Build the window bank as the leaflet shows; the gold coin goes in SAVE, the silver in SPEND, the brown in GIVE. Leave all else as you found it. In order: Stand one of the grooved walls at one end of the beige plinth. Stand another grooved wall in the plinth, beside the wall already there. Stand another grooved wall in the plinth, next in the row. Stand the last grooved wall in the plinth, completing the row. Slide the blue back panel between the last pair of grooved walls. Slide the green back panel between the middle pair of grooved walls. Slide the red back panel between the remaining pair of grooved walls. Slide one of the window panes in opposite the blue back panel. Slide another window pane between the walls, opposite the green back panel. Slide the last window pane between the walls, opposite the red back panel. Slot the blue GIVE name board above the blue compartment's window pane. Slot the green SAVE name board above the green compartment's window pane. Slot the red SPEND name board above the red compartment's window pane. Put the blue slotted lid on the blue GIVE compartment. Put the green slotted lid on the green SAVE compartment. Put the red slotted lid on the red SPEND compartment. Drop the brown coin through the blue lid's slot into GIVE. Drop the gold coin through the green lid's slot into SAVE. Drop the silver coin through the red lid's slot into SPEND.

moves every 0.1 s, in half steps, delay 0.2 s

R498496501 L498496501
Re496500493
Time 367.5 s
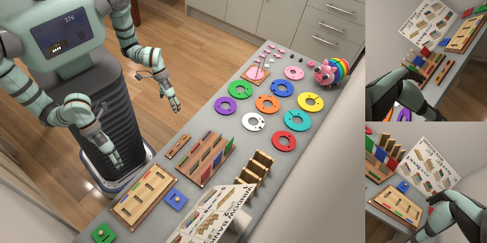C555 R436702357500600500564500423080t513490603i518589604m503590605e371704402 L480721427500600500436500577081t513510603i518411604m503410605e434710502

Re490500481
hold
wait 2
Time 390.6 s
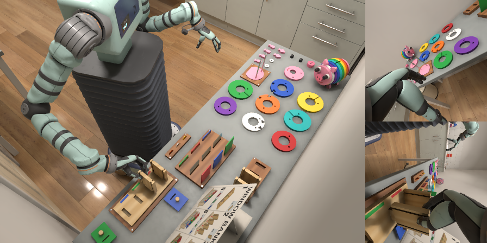C555 R458728351557571459563494577008t512530605i518549606m503551605e366686397 L525721511500600500404500528081t513510603i518411604m503410605e445710547

R500512500
R502510499
R505508497
hold
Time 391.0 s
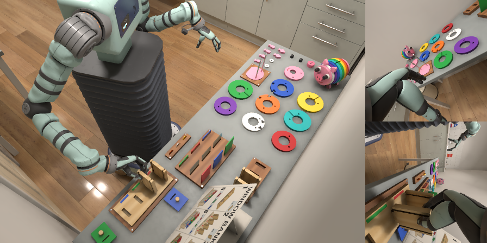C555 R457730351557571459563494577007t512530604i518549606m503551604e367687398 L525721511500600500404500528081t513510603i518411604m503410605e445710547

hold
R502500500i499492497m500498500
R502498500
R502492499
R502486499
R502482500
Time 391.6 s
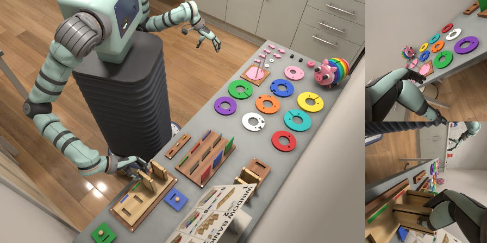C555 R457731351557571459563494577007t511530604i518549606m503551605e367687398 L525721511500600500404500528081t513510603i518411604m503410605e445710547

R500482502
hold
hold
hold
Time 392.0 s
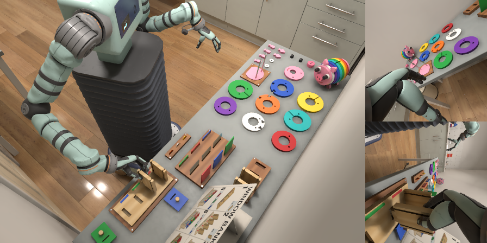C555 R457728351557571459563494577008t512530604i518549606m503551605e366686397 L525721511500600500404500528081t513510603i518411604m503410605e445710547

R504498499505500503500
R505500497509502506500
R504504499
R502504500
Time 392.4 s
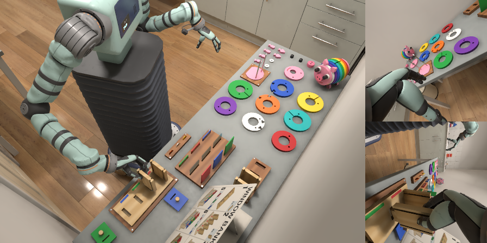C555 R458728351556573460563493577008t512530604i518549606m503551605e366685396 L525721511500600500404500528081t513510603i518411604m503410605e445710547

R500504502
R501506502
R501508502
R500508502
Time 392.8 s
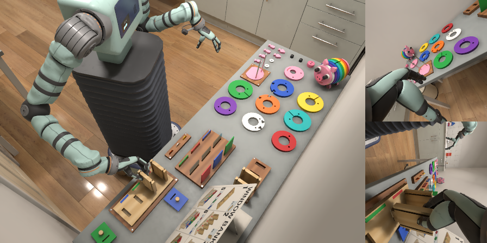C555 R458730351554574461564493576008t512530604i518549606m503551605e367685395 L525721511500600500404500528081t513510603i518411604m503410605e445710547

R500508502
R502508500
hold
R500498502
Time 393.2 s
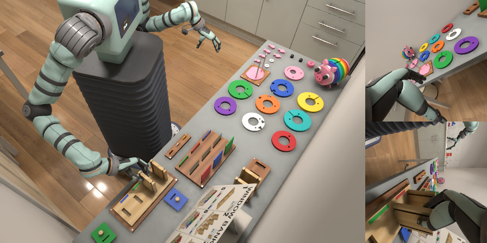C555 R458732351555574461564493576008t512530604i518549606m503551605e368687395 L525721511500600500404500528081t513510603i518411604m503410605e445710547

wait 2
Rt502507498i500494498
R502496500t501502499i500498499m500499499
Rt500499500i500501500m500501500
Rt500499500m500502500
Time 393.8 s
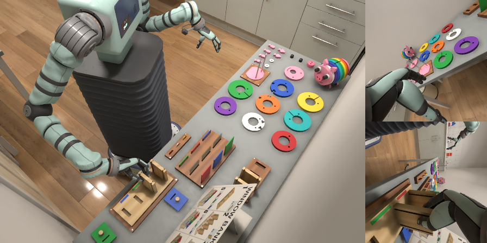C555 R458733351554574461564493576008t511529605i518549606m503551605e368687396 L525721511500600500404500528081t513510603i518411604m503410605e445710547

Rt500499500i500502500m500503500
Rt500498500i500503500m500503500
Rt500494500i500507500m500505500
Rt501493500i500507500m500505500
Rm500503500
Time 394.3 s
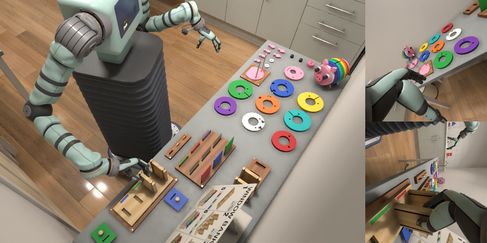C555 R458733350554574461564493576014t511527605i518552606m503554605e368687395 L525721511500600500404500528081t513510603i518411604m503410605e445710547

hold
R500494502
R500476502
R501456502
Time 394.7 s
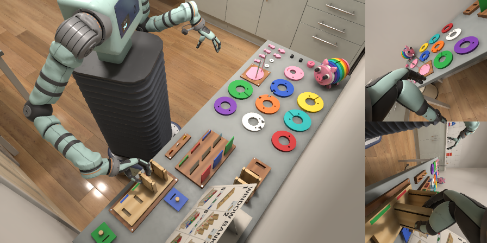C555 R458733351555574461564493576025t512521605i518558606m503558605e368687395 L525721511500600500404500528081t513510603i518411604m503410605e445710547

R503440503
R510430502
R534432502
R565440504
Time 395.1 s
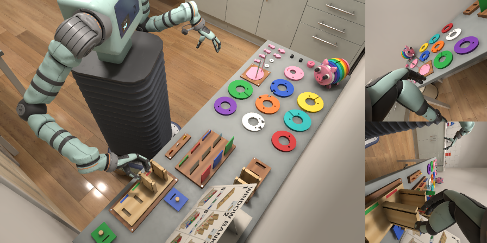C555 R458723351554574461564493576025t512520605i518559606m503558605e365683393 L525721511500600500404500528081t513510603i518411604m503410605e445710547

R587452505
R599462508498500500500e563508443
R603472509e575512446
R605480509498498500500e583512448
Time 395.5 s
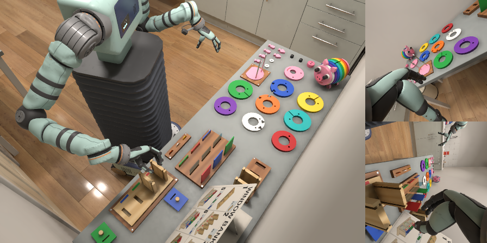C555 R474711351554575461564493576025t512520605i518559606m503558605e370679382 L525721511500600500404500528081t513510603i518411604m503410605e445710547

R605486507498498501500e591514456
R605490507498500501500e597516464
R606490505496500501500e600514471
R606492503494500501500e604512478
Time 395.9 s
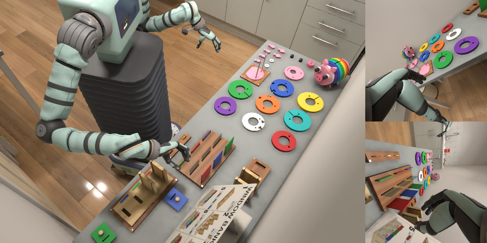C555 R497708352554574460564495577025t512520605i518559606m503558605e389682371 L525720511500600500404500528081t513510603i518411604m503410605e445710547

R606494505496500501500e606508487
R604496505498498501500e606506495
R604500505498498501500e608506506
R603508507
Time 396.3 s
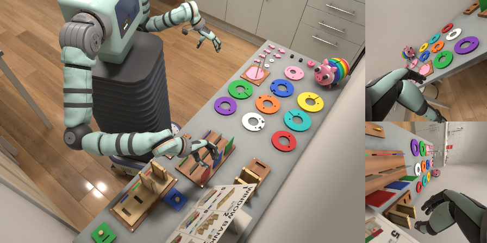C555 R521707353553574458564498577025t512520605i518559606m503558605e411684366 L525721511500600500404500528081t513510603i518411604m503410605e445710547

R601520508498500500500
R595532509
R570546509498500500500
R544558507
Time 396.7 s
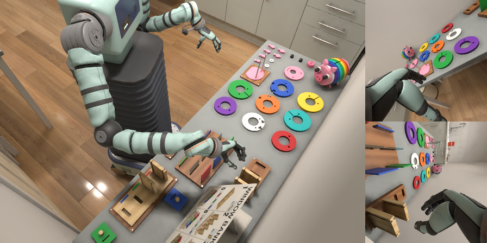C555 R544710353553574458564499577025t512520605i518559606m503558605e435684368 L525721511500600500404500528081t513510603i518411604m503410605e445710547

R519568505
R503572505
R497556503
R497534503
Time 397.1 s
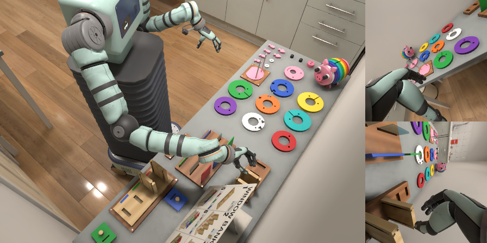C555 R553724354553573457563499577025t512520605i518559606m503558605e447686374 L525721511500600500404500528081t513510603i518411604m503410605e445710547

R497516503
hold
hold
hold
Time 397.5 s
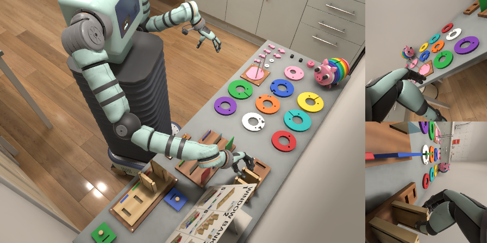C555 R553731354553573457563499577025t512520605i518559606m503558605e448688377 L525721511500600500404500528081t513510603i518411604m503410605e445710547

hold
hold
R498496501
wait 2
R498498501t501504500i500496500m500497500
R498500501t501506500i500494500m500495500
Ri500493500
Rt500505500i500493500m500495500
Rt500504500i500493500m500495500
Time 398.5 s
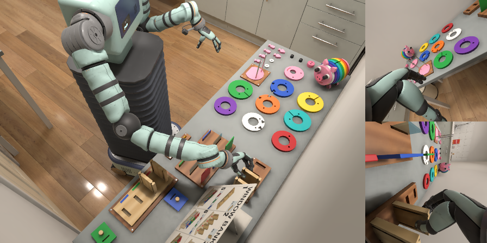C555 R552732354553573457564500577020t513523605i518555606m503556605e448688377 L525721511500600500404500528081t513510603i518411604m503410605e445710547

Rt500504500i500493499m500495500
Rt499500500i500498499m500495500
Rm500495500
Rt500505499i499496499m500500499
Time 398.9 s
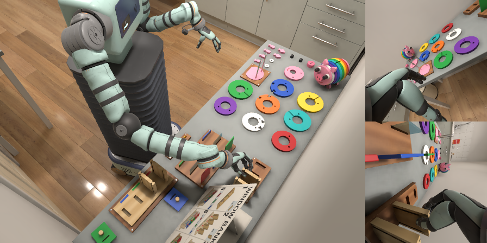C555 R552732354553573457564499577009t513527605i518549606m503550605e448688377 L525721511500600500404500528081t513510603i518411604m503410605e445710547

Rt501510497i499493498m500500499
Rt501514496i499492498m501499499
R498494501t501512496
R498476501t501511497m500497499
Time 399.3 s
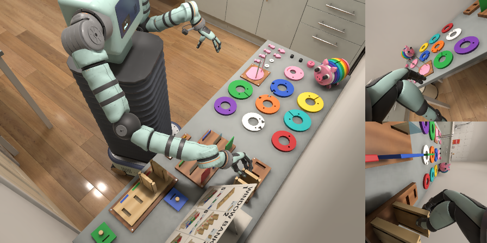C555 R552732354553573457563500577009t513527605i518548606m503549605e448688377 L525721511500600500404500528081t513510603i518411604m503410605e445710547

R497454503i500491497
R488428507
R472412514e465494475
R448414518
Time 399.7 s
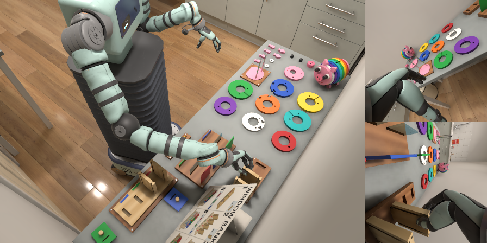C555 R552727354553573457564500577007t512528605i518548606m503549605e447687376 L525721511500600500404500528081t513510603i518411604m503410605e445710547

R428426517498500500500
R411442509
R403458501
R401472486e403490482
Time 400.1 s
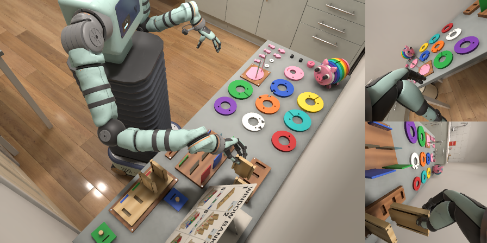C555 R542709357553573456564500577008t512528605i518547606m503549605e435686369 L525721511500600500404500528081t513510603i518411604m503410605e445710547

R399480473e404486489
R399488465
R401494457500500498500
R404500454499500498500
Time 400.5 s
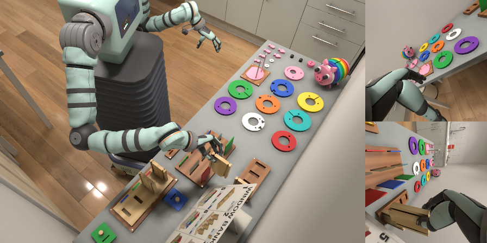C555 R520703354553573456564500577008t512528605i518547606m503549605e414683365 L525721511500600500404500528081t513510603i518411604m503410605e445710547

R404504454e420486515
R404508454e424490523
R403512458e430492526
R402516464
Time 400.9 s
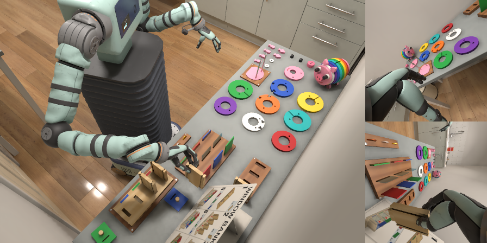C555 R499703344554572456564500577008t512528605i518547606m503549605e394679366 L525721511500600500404500528081t513510603i518411604m503410605e445710547

R398522471498500500500
R398526481
R399530494t503511497i499492497m501496498
R402538505
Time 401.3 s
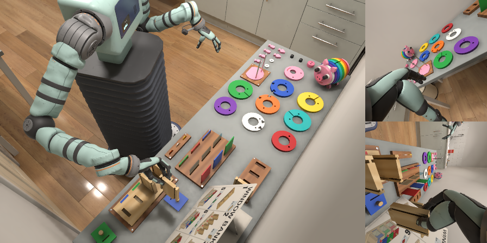C555 R477707336554571456563500578008t512528605i518547606m503549605e379678373 L525721511500600500404500528081t513510603i518411604m503410605e445711547

R408544512
R426548517
R446550518
R470542513500500500500
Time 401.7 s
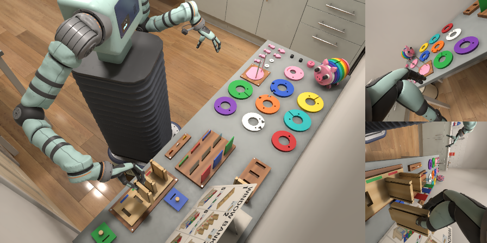C555 R456716337555571456563500578007t513527605i518547606m504548605e367679386 L525721511500600500404500528081t513510603i518411604m503410605e445710547

R490530508
R500514502
R502502500
hold
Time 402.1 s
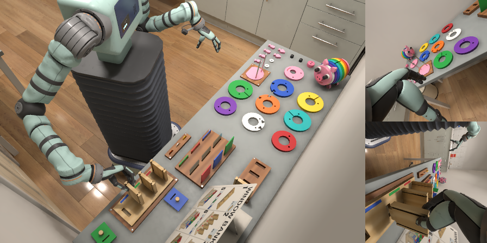C555 R448726339555571456563500578007t513527605i518547606m504548605e365683394 L525721511500600500404500528081t513510603i518411604m503410605e445710547

hold
hold
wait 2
R504496501
hold
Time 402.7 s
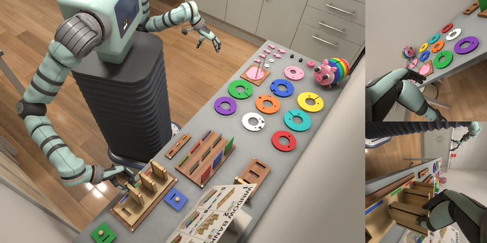C555 R448726339555571456563500577007t513527605i518547606m504548605e365683394 L525721511500600500404500528081t513510603i518411604m503410605e445710547

hold
R500496502
hold
R500498502500500498500
R501500504501498496500
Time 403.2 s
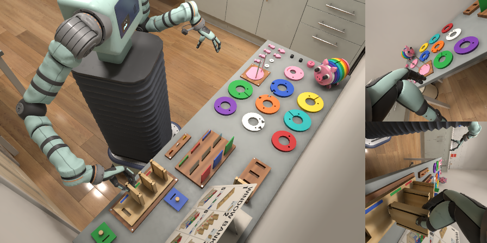C555 R448726339555571456563500577007t513527605i518547606m504548605e365683393 L525721511500600500404500528081t513510603i518411604m503410605e445710547

R501502504503498497500
R500502502
R500504502
R501506502
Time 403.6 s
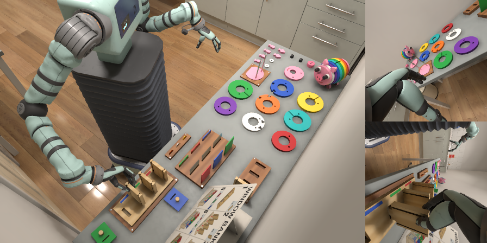C555 R448727339557570457563497578007t513527605i518547606m504548605e366684394 L525721511500600500404500528081t513510603i518411604m503410605e445710547

R501506502
R501508502
R501508502
R501508502
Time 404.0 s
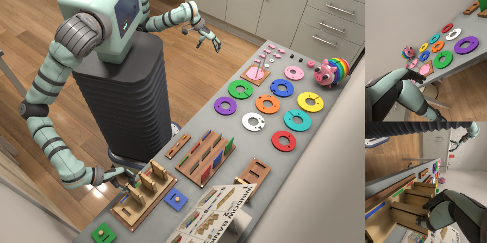C555 R448729339557571457563497578007t513527605i518547606m504548605e366684394 L525721511500600500404500528081t513510603i518411604m503410605e445710547

R500506502
hold
hold
hold
